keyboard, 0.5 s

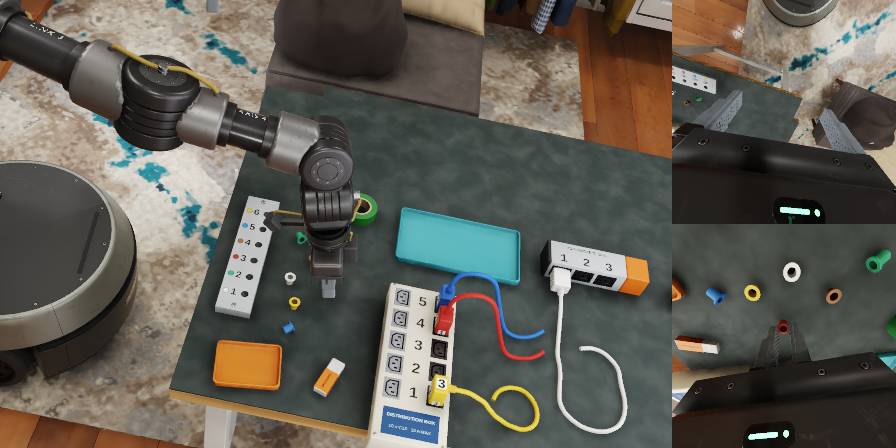R 141 1074 800, 15 99 0, 3 0 100, 17. L -86 824 1223, 0 100 0, 3 0 100, 110. Camera 1113, 11 75 65, 99 -14 0

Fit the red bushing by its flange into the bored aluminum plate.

R> a66 r20 w29 x16
